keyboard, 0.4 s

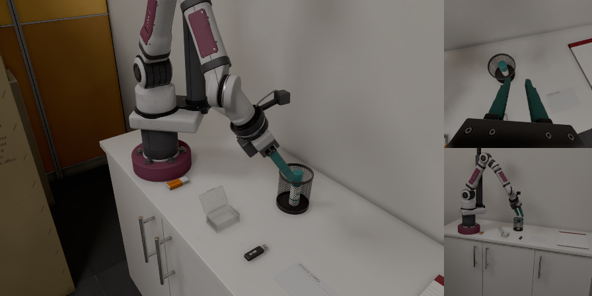R 139 440 637, 55 82 17, 29 0 -96, 31. Camera 588, 0 52 86, 100 0 0

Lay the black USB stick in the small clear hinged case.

> a42 f43 s66 q13 j1
